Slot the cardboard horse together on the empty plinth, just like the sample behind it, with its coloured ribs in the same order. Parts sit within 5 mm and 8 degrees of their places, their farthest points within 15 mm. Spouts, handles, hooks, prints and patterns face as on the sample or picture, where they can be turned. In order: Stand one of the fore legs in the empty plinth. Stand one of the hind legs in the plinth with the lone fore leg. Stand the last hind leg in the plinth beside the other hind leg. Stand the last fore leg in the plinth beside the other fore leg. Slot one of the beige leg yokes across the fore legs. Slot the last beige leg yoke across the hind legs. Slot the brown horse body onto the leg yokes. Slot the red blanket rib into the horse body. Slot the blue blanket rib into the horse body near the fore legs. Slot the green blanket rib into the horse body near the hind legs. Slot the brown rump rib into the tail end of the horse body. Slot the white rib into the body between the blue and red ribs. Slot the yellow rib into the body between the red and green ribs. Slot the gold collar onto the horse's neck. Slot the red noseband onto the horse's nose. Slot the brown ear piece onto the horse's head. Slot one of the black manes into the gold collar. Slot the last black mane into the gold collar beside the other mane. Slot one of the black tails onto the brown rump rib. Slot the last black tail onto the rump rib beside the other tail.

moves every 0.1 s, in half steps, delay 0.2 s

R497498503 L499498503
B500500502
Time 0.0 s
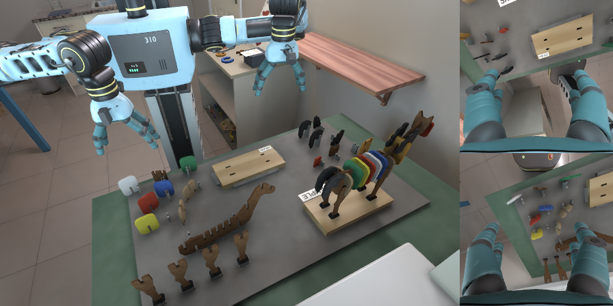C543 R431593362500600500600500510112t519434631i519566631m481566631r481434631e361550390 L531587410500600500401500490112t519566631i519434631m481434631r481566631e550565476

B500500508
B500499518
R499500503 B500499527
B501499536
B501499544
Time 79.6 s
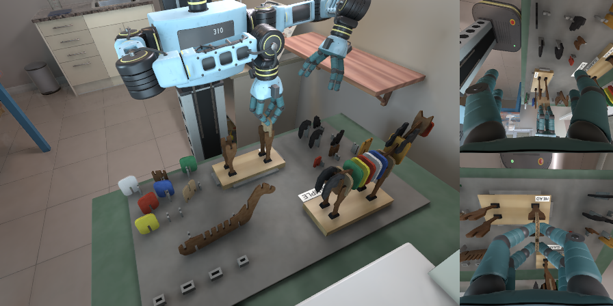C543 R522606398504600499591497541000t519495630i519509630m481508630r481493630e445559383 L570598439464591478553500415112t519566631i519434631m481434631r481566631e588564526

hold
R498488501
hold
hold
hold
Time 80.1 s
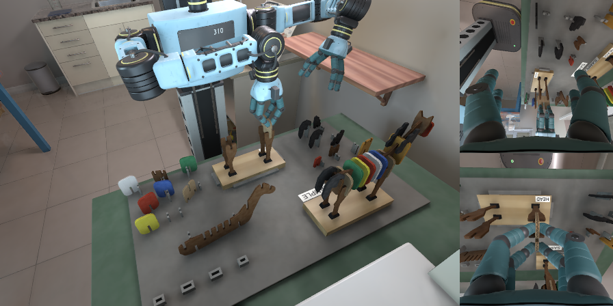C543 R522607398503600499591497541000t519494630i519509630m481508630r481493630e445560383 L570598439464591478553500415112t519566631i519434631m481434631r481566631e588564526

hold
R496502501
R496506501500498500500
R496510501
R498514501
R498516501501498502500
R499518503
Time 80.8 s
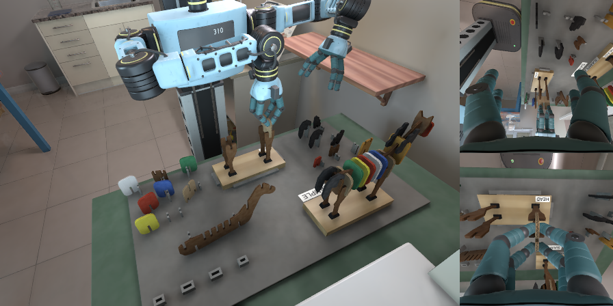C543 R522606398504600499591497542000t519494630i519509630m481508630r481493630e445560383 L570598439464591478553500415112t519566631i519434631m481434631r481566631e588564526

R499516503
R497516503
hold
Rt500525484
hold
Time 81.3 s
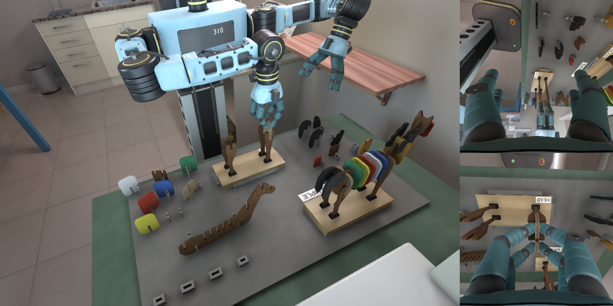C543 R522609398503600500590498543000t519494630i519509630m481508630r481493630e445561383 L570598439464591478553500415112t519566631i519434631m481434631r481566631e588564526

R498500501
R498498501
R498496501
hold
hold
hold
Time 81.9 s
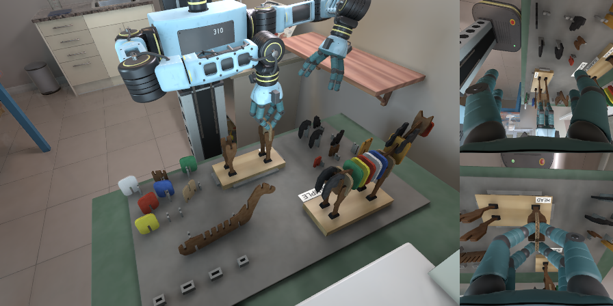C543 R522610398503600500590498543000t519494630i519509630m481508630r481493630e446561383 L570598439464591478553500415112t519566631i519434631m481434631r481566631e588564526

Rt500524485i500460466m500459464r500539466
Rt500512494i500477487m500477486r500522487
Rt500499500i500501500m500501500r500499500
Rt500498500i500502500m500502500r500498500
Rt500496500i500504500m500504500r500496500
R496498501t500492500i500507500m500507500r500493500
Rt500491500i500508500m500508500r500491500
